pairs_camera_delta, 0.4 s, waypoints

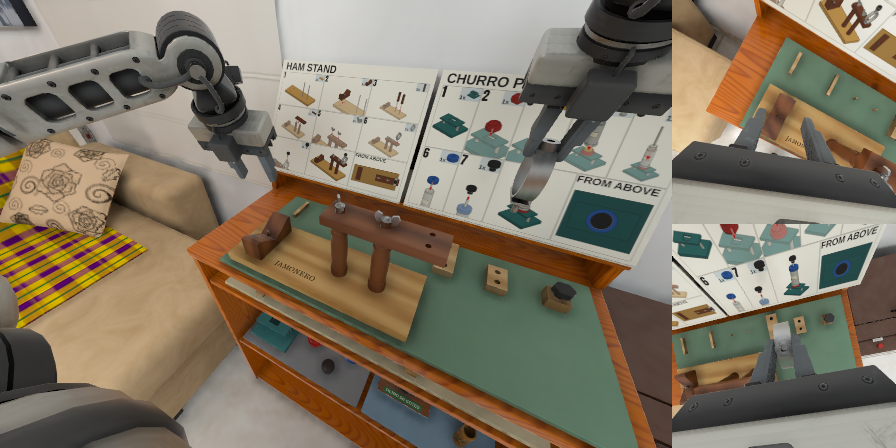R 265 -97 313, 21 47 86, 88 30 -37, 21. L -148 -96 465, 8 46 88, 98 14 -16, 50. Base. Camera 425, 0 -78 -62

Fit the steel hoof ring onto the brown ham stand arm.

R: position x=-80 y=-19 z=-41 rotation rx=-0.7 ry=-0.4 rz=+0.1 grip=-21 | L: position x=-1 y=+0 z=+0 | base forward=+0 left=+0 turn_left=-0.1
